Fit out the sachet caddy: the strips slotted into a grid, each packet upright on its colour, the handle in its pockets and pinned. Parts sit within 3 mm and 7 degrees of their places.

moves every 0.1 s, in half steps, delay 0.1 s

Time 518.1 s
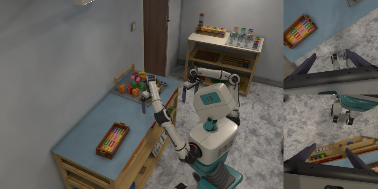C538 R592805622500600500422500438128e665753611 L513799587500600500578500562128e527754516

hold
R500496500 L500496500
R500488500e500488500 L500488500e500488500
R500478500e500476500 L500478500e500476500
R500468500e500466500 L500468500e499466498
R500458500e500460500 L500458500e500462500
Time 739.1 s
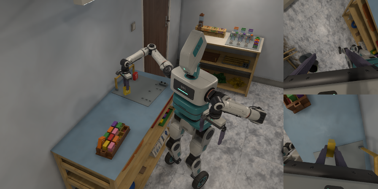C538 R461821680500600501443499582029e517750730 L600778495500600500437500578128e666745504

R481502393498482501500
R481502393500484500500
R482502391500484500500
R486504389500484500500e432564405
R489506391498482501500e444530408
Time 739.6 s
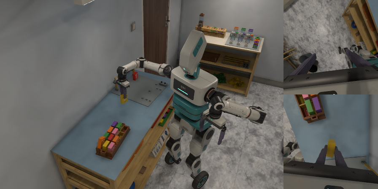C538 R456822651500600500431500572029e494775712 L600778495500600500437500578128e666745504

R490504390498482501500e451506412
R493506392498484501500e458492414
R491506392498484501500e464486415
R493506392498484501500e470482413
R493506392500484500500e475480409
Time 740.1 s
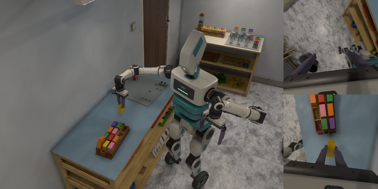C538 R453823618500600500419500559029e480776682 L600778495500600500437500578128e666745504

R493506392499484502500
R493506392499482502500
R493506392498484501500
R492510394498484501500
R492516402498484501500
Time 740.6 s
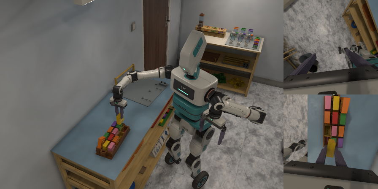C538 R452825591500600501412500547029e477774659 L600778495500600500437500578128e666745504

R495522433498490501500
R498524465498496501500
R499522490
R499516498
R498510501
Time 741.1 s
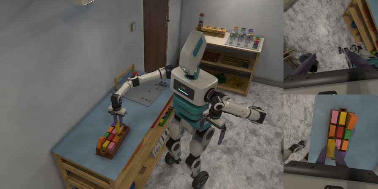C538 R451830575500600500408500540029e480775643 L600778495500600500437500578128e666745504

R500506500
hold
hold
hold
R502510499
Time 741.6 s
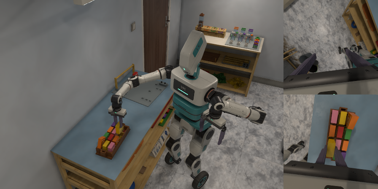C538 R451832575500600500408500540029e480775644 L600778495500600500437500578128e666745504

R502522499
R502534499
R502542499
R502550499
R500554500
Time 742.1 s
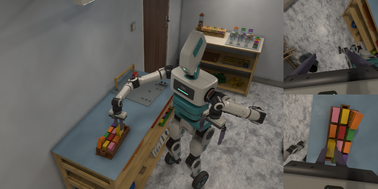C538 R451841575500600500408500540029e480780644 L600778495500600500437500578128e666745504

R498550501
R498544501
R500534500
R500524500501500502504
R500516500
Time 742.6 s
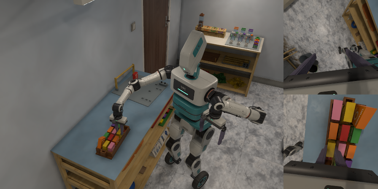C538 R451852575500600500408500540029e481784644 L600778495500600500437500578128e666745504

R500510500
hold
hold
R500500500
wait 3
R500474500
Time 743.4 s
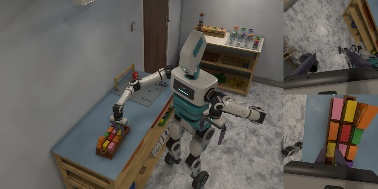C538 R451854575499600500408499540033e482785644 L600778495500600500437500578128e666745504

R499448504
R500434521
R503438545500500500511
R505454574
R505470594
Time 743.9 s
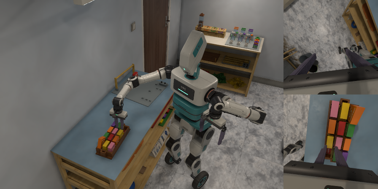C538 R451840582499600500408499540033e479780650 L600778495500600500437500578128e666745504

R506484605501502498500
R507492608
R509494608502502499500
R506494607
R506496607
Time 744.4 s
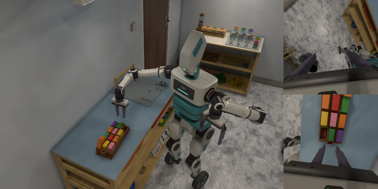C538 R453836614498600500409498541044e480778683 L600778495500600500437500578128e666745504

R506496607500502500500
R506494607
R509494608
R508496606501502498500
R508496606502502499500
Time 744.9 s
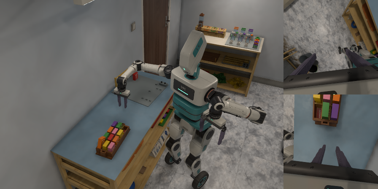C538 R454834640498600500409498542044e489774705 L600778495500600500437500578128e666745504

R510498605
R513498607502502499500
R511498607
R513498607
R513498607500502500500
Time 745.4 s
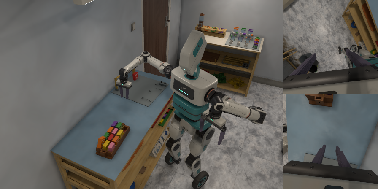C538 R457834670498600501410498544044e506764724 L600778495500600500437500578128e666745504

R513500607
R515500606
R514500604502502501500
R515502606e561482522
R517502606
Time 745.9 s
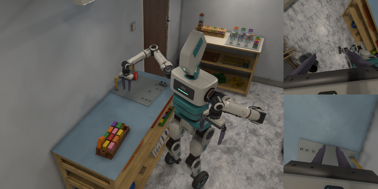C538 R461834699497600501411497545044e525753734 L600778495500600500437500578128e666745504

R517502606500502500500
R519504605
R519504605
R519504605502502501500
R520504604e531502505
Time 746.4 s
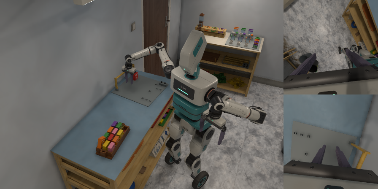C538 R466835728497600501411497546044e539749738 L600778495500600500437500578128e666745504

R522504604e524508505
R520504604e520510504
R520506604502502499500
R522506604
R522506604502502501500
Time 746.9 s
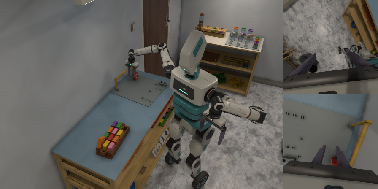C538 R472836760497600502412496547044e545752740 L600778495500600500437500578128e666745504

R522506604
R520508604
R519512601502502501500
R519518592
R512524563
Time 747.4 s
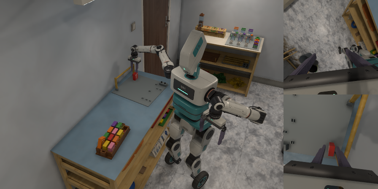C538 R477839785495600502413495549044e540757740 L600778495500600500437500578128e666745504

R505526530
R501520510
R499510502
R500504500
hold
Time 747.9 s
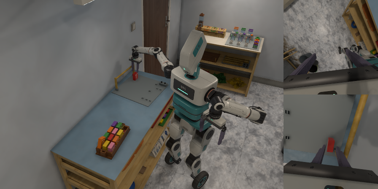C538 R478844792495600503413494549044e535762739 L600778495500600500437500578128e666745504

hold
hold
R500510500
R498524501500502500497
R498534499
R498538499
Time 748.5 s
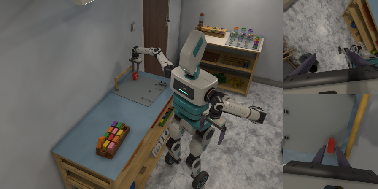C538 R478846792495600503413494549044e535763739 L600778495500600500437500578128e666745504

R498534499500500500497
R498526501
R501514502500500500497
R500504500
R500500500
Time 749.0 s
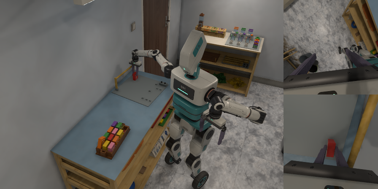C538 R478854792495600503413495550035e533767738 L600778495500600500437500578128e666745504

R500500500500500500497
hold
R500500500500500500497
hold
R498500501500500500497
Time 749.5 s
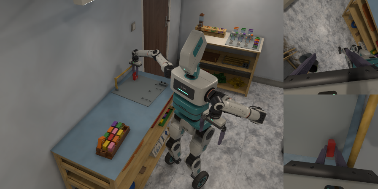C538 R478854792495600503413495550029e532767738 L600778495500600500437500578128e666745504

hold
R500500500
hold
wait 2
R500482500e509494502
R502464499e514486506
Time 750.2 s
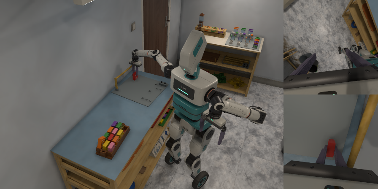C538 R478854792495600503413495550029e532768738 L600778495500600500437500578128e666745504

R504450499
R503442497
R501430489
R496420480
R491422457
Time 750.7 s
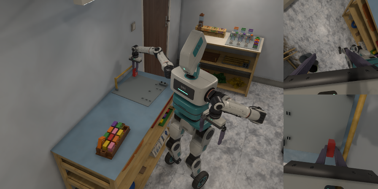C538 R478840791495600503413495550029e537760739 L600778495500600500437500578128e666745504

R486432431498498499500
R482454411e535466498
R479476400500498500500
R478488396500498500500
R480492396498498499500
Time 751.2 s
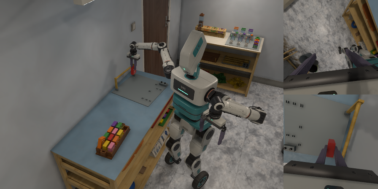C538 R474824771496600503413495548029e546749739 L600778495500600500437500578128e666745504

R479494394
R479496394e495492497
R479496394498498501500e489498499
R479496394
R481496395498498499500
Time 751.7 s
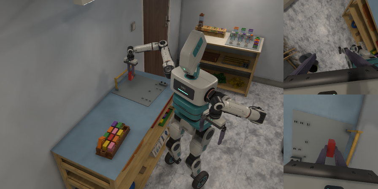C538 R468822739496600503412495547029e545744738 L600778495500600500437500578128e666745504

R481496395
R483496394498498499500
R485498394
R485498394498498499500e452518493
R485498394
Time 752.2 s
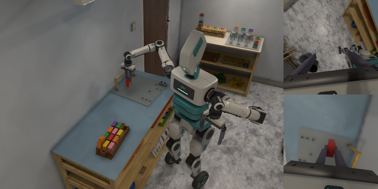C538 R464821713497600502411496546029e536744736 L600778495500600500437500578128e666745504

R485498394498498501500
R487500393500498500500
R489502393499498498500
R489502393498498499500
R492502394
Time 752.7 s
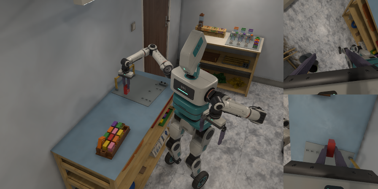C538 R461821683498600502410497544029e519751731 L600778495500600500437500578128e666745504

R492502394498498501500
R494504393
R493504392500498500500
R494504393
R495504393498498499500e436550410
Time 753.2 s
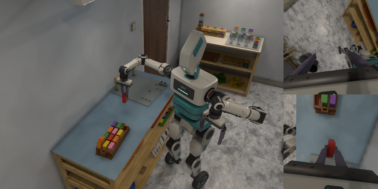C538 R459822654499600501410498543029e498770716 L600778495500600500437500578128e666745504

R497506392e446538410
R497506392500498500500e452520410
R499508392500498500500e457496412
R497506392498498501500e464484415
R497506392498498501500e471480417
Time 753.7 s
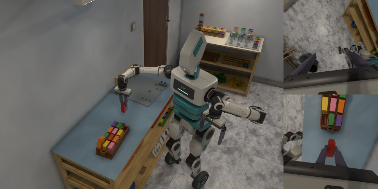C538 R458824624500600501409499542029e483778691 L600778495500600500437500578128e666745504

R498508394498498501500e477486409
R499510396e484494411
R499516404498498501500e492502415
R498522436
R499524467
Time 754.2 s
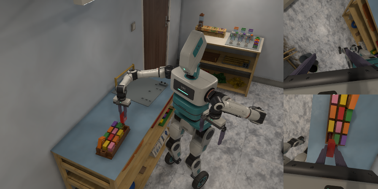C538 R458826596500600501408499540029e477775666 L600779495500600500437500578128e666745504

R499522490
R501514498
R500508500
R500504500
hold
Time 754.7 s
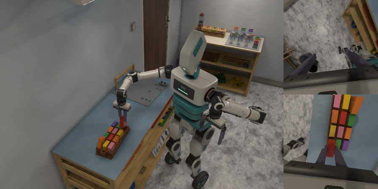C538 R458831591500600501408499540029e478777662 L600778495500600500437500578128e666745504

hold
hold
R500510500
R500522500
R500534500
R500544500
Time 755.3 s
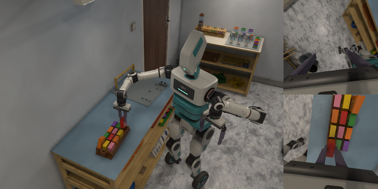C538 R458835591500600500408500540029e478779663 L600778495500600500437500578128e666745504

R502552499
R502554499
R500550500
R498542501
R498534501
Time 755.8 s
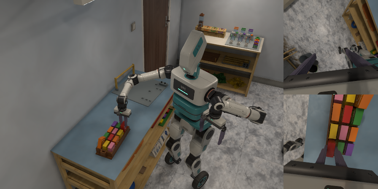C538 R458848591500600501408500540029e479785663 L600778495500600500437500578128e666745504

R498524501500500500504
R500516500
R500510500
hold
hold
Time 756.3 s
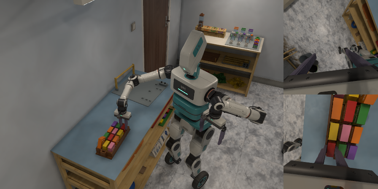C538 R458853591500600500408500540033e479786663 L600778495500600500437500578128e666745504

R500500500
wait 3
R500474500
R500446500
R499432496496498501500
R495430491494496502509
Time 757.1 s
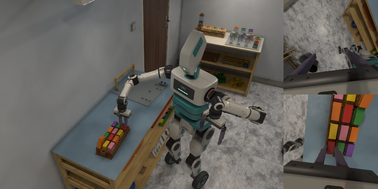C538 R458846591499600500408500540033e479784663 L600778495500600500437500578128e666745504

R489430478487494506500
R483434465478492509500
R480448460474490510500
R480466460472490510500
R479478458472490510500
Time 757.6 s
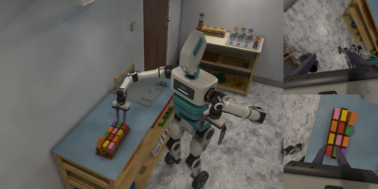C538 R454829583493598482406500533042e478778666 L600778495500600500437500578128e666745504

R480486460471490509500
R482488461471490509500
R483492465475490507500
R486496473481492506500
R493500483488496503500
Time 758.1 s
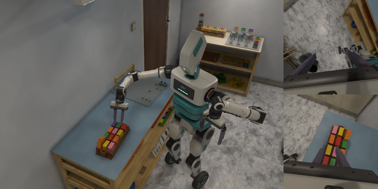C538 R449826573489589456403499523042e479782672 L600778495500600500437500578128e666745504

R498498492
R499498498498500501500
hold
hold
B500500501
B500500509
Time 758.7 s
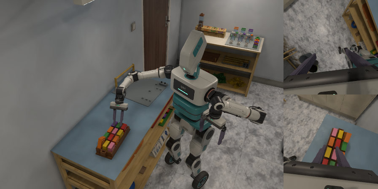C538 R448826571488588454403499523042e479782673 L600778495500600500437500578128e666745504

B501500522
R501500498 L502500499 B502500538
B502500551
R501500498 L504500499 B502500561
R501500498 B503500567
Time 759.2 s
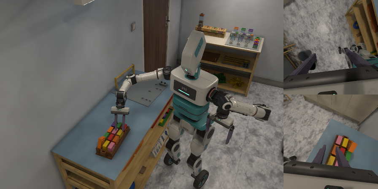C538 R454826555494588453401500513042e474782659 L613778495500600500429500571128e678745512

B503500569
B503500566
B502500560
B502500551
B501501538
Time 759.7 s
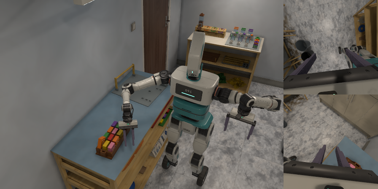C538 R476826519505588453401499487042e469782624 L644778501500600500414500551128e703745533

R499500502 L498500499 B501501522
B502500508
R497500503 L496500501 B510499500
B523500498
B538500498
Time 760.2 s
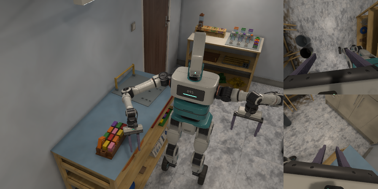C538 R483825509509588453402499480042e468782613 L653778504500600499410500544128e709745540

B549500498
B556500498
B559500498
B558500498
B553500498
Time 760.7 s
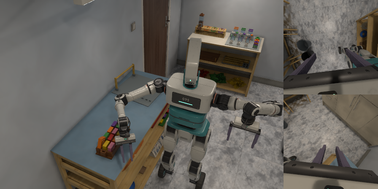C538 R470826486509588453402499481042e456782590 L640778479500600500411500545128e696745515

B544500498
B532500499
B519500499
B506500498
B499500490
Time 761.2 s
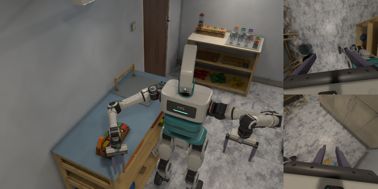C538 R459826466508588453402500481042e446782572 L629779458500600500411500546128e686745494

B498500477
R496500501 L498500499 B500500464
B501500452
L498500499 B501500442
R499500504 B500500434
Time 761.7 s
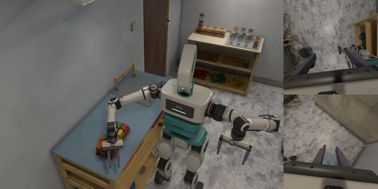C538 R449826480503588453400499492042e446782586 L616779454500600500416500554128e677745484

B500500429
L498500501 B500500427
B500500427
B500500429
B500500434
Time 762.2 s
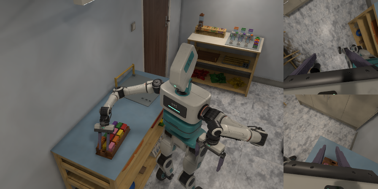C538 R427826519491588453402499518042e453782621 L582778449500600500434500575128e648745461

B500500442
B500500452
R501500498 L502500499 B500500463
B500500475
L502500499 B500500489
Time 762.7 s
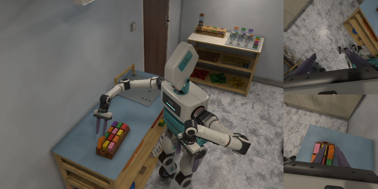C538 R418826551481588456408499538042e465782646 L555778451500600500451500587128e622745449

R499498496 L504500499
hold
hold
R501502502
hold
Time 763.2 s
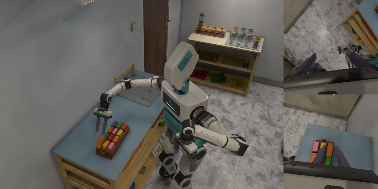C538 R417826553480588457408499540042e466782648 L553778451500600500452500588128e620745449

R500500500
hold
hold
R499504498
R498510494
R496512493
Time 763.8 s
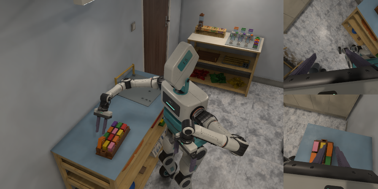C538 R417827553480588457408499540042e466783647 L553778451500600500452500588128e620745449

R496510493
R499508496
R500508500
hold
hold
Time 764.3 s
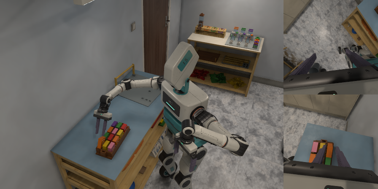C538 R417829552480588457408499540042e466783646 L553778451500600500452500588128e620745449

hold
R502512499
R502526499
R500538500499498498500
R500546500499498498497
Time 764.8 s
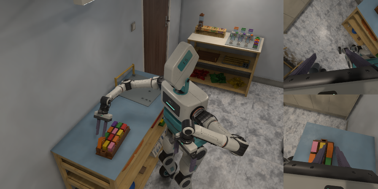C538 R417833552481588456408499540042e466784647 L553778451500600500452500588128e620745449

R502550499
R502546499
R500536500
R500528500
R498514501500500500497
